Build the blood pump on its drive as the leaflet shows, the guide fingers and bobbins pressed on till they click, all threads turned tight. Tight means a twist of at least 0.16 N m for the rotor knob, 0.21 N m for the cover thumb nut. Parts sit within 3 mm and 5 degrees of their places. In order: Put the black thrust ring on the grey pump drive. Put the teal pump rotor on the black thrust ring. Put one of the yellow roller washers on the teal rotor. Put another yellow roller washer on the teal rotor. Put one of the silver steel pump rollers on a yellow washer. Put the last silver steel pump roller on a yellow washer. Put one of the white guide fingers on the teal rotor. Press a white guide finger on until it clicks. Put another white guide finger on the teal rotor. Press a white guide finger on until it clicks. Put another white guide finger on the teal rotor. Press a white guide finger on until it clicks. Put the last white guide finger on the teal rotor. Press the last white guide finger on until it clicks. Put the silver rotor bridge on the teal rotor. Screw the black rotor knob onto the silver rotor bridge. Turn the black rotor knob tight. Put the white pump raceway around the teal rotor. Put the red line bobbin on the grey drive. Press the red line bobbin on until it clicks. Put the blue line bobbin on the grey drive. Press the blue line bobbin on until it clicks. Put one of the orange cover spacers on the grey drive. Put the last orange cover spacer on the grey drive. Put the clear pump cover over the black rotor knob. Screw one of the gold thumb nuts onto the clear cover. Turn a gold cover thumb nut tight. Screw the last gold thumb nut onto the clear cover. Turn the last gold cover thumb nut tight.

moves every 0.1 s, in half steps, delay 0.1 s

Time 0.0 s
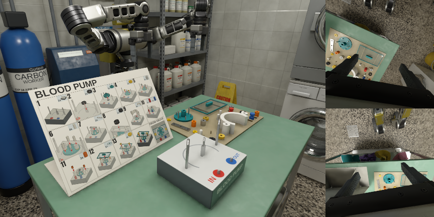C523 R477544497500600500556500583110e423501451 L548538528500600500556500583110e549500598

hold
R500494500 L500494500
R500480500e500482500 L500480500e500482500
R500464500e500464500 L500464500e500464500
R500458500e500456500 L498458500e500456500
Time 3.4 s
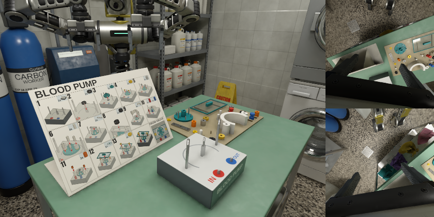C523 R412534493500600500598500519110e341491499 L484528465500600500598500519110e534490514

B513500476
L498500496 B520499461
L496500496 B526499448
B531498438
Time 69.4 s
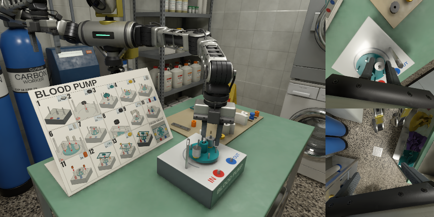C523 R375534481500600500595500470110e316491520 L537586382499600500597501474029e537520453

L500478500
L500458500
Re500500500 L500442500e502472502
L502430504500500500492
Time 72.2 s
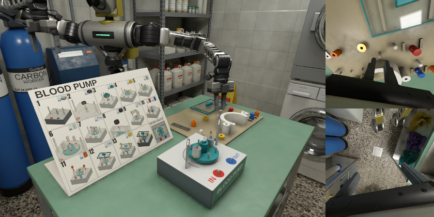C523 R375534481500600500595500470110e316491520 L568595465504599486596500526021e553529543

hold
hold
L498522500
L496544500e504498494
L498546498e510486486
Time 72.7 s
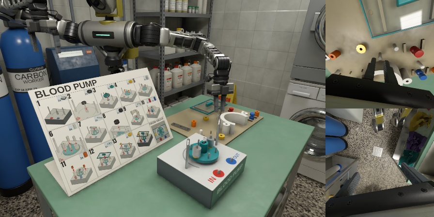C523 R375534481500600500595500470110e316491520 L568598465504599486596500526021e553530542

L500538500
L500522502
L500508500
hold
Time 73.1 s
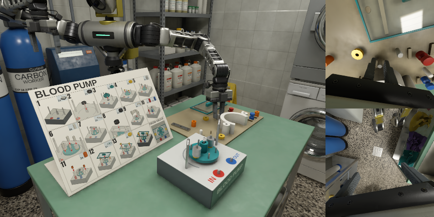C523 R375534481500600500595500470110e316491520 L568605465504599487597500526021e554528540

hold
L500500500500500500478
hold
hold
hold
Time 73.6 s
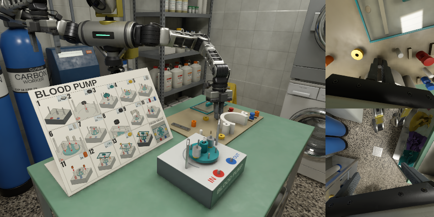C523 R375534481500600500595500470110e316491520 L568605465504599486597500526011e554528540

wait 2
L500488500
L500474500
L498454498
L494438490
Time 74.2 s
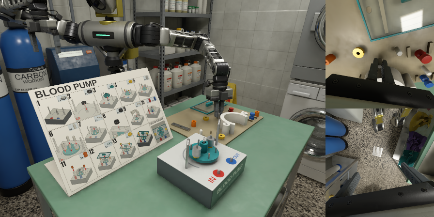C523 R375534481500600500595500470110e316491520 L568602465504599486596500526011e554527541

L473444463500496500500e511490478
L452458434500492500500e522500445
L443468416500490500500e527502423
L441474412500490500500e525502411
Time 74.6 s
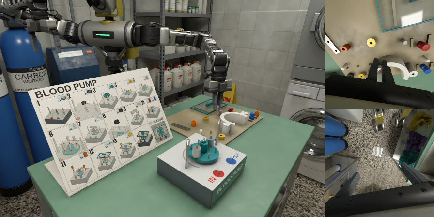C523 R375534481500600500595500470110e316491520 L562591457504599486596500529011e557525536

L443474410500490502500
L449474410500490502500
L453474408500490500500
L455474403498490500500
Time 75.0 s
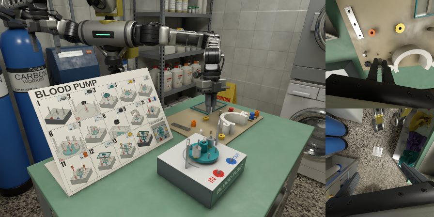C523 R375534481500600500595500470110e315491520 L549585437505599487593500537011e561524514

L461474401498490500500
L465474401500490500500
L471474401500490500500
L475474399498490500500
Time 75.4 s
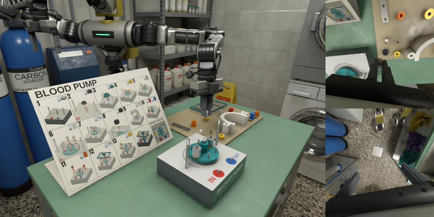C523 R375534481500600500595500470110e315491520 L540579415506599488590500544011e560519490

L479474397498490500500
L483474397500490500500
L485476396500490500500
L487480398498490498500e427480410
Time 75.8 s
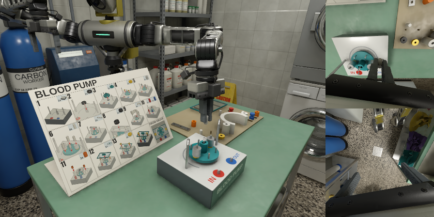C523 R375534481500600500595500470110e315491520 L536573392506599489586500551011e550515468

L493490408498492498500
L497496420498494498500
L500514436498494500500
L503542460
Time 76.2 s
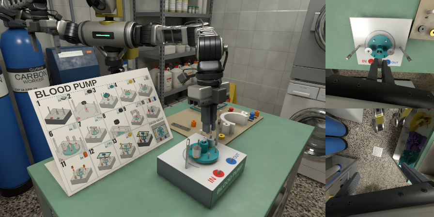C523 R375534481500600500595500470110e316491520 L533571372508599489582500557011e533512450

L503556480
L504540494500500498500
L502516500
L500504500
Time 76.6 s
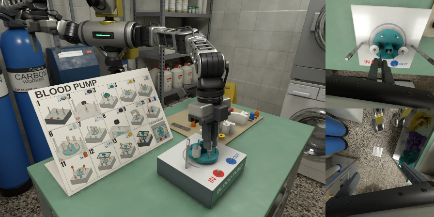C523 R375534481500600500595500470110e316491520 L533580366508599489581500558011e524518444

L500502500
hold
hold
L502502500
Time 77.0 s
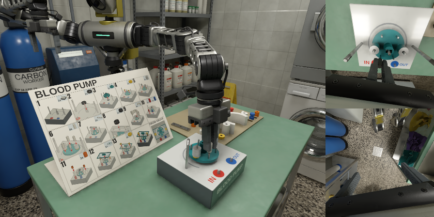C523 R375534481500600500595500470110e316491520 L533580366508599489581500558011e524518444

L502504502
L500506502
L502508500
L500508500
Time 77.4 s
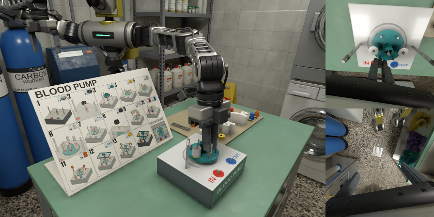C523 R375534481500600500595500470110e316491520 L534581367508599489581500558011e524518444

L498508500
L500510500
L502510500
L500510500
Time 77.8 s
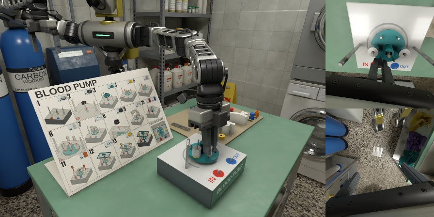C523 R375534481500600500595500470110e316491520 L534583366508599489581500558011e524519444

L500510500
L500510500
L500508500
L500506500
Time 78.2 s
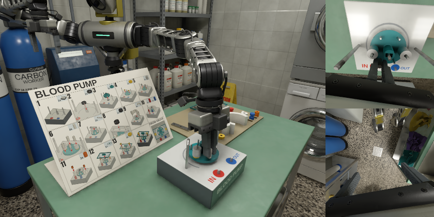C523 R375534481500600500595500470110e316491520 L534586366508599489581500558011e523520444

L500504500
hold
hold
L500502500500500500510
L500502500500500500507
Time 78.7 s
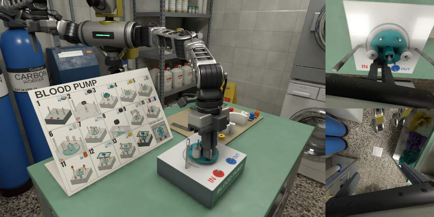C523 R375534481500600500595500470110e316491520 L534586366508599489581500558011e523521444

hold
hold
L500494500
L502482498
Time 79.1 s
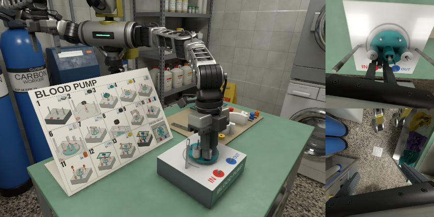C523 R375534481500600500595500470110e316491520 L533586366508599489581500558018e523521444

L502472498
L500470498
L502474498
L504486496
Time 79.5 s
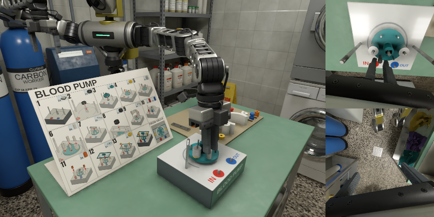C523 R375534481500600500595500470110e316491520 L534581366508599489581500558018e523519444

L504498494
hold
hold
L500500500500500500482
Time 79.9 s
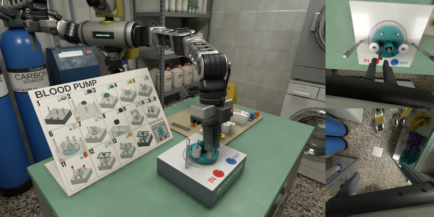C523 R375534481500600500595500470110e316491520 L534580365508599489581500558018e521519443

hold
hold
hold
hold
L500504500
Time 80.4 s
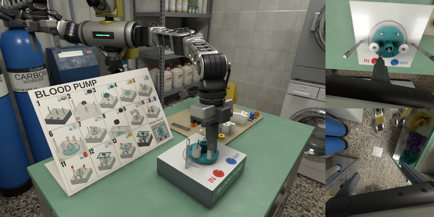C523 R375534481500600500595500470110e316491520 L534580365508599489581500558000e521519443

L500512500
L500522500
L500528500
L502538502
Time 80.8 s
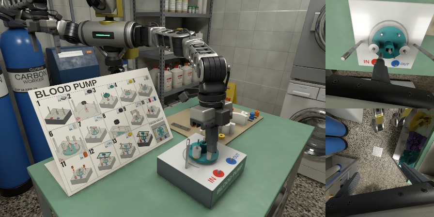C523 R375534481500600500595500470110e316491520 L534581365508599488581501558000e521520443

L502550502
L502554502
hold
L502554504
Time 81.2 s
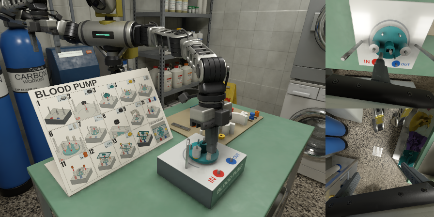C523 R374534482500600499595500470110e316491520 L534582365508599486581502558000e519521442

hold
hold
L502532504
L502508504
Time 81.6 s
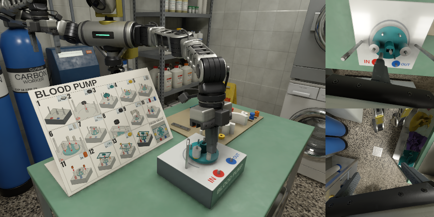C523 R374534482500600499595500470110e316491520 L534582365508599487581501558000e520521442

L502488502e508482506
L502470502
L500462502
L504470504500500500522
